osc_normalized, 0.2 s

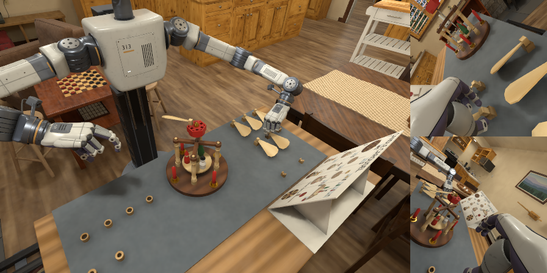R 517 -305 292, 19 36 -91, 43 81 41, 70, tips 15 4 124, 24 89 125, 7 89 126, -10 40 66, -21 39 60. L 581 381 48, 14 -3 -99, -3 100 -4, 13, tips 15 -27 124, 15 -67 125, 7 -44 74, -10 -40 66, -21 -39 60. Base. Camera 1019 -356 746, -57 46 -68, 61 79 2

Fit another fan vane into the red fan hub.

[0.000, 0.000, 0.000, 0.000, 0.000, 0.000, -0.46, 0.000, 0.000, 0.000, 0.000, 0.000, 0.000, 0.000, 0.000, 0.000, 0.000, 0.000, 0.000, 0.000, 0.000, 0.000, 0.000, 0.000, 0.000, 0.000, 0.000, 0.000, 0.82, -0.001, -0.032, 0.000, 0.002, 0.019, 0.001, 0.000, 0.000, 0.000, 0.000, 0.000, 0.000, 0.000, 0.000, 0.000, 0.000, 0.000, 0.000]
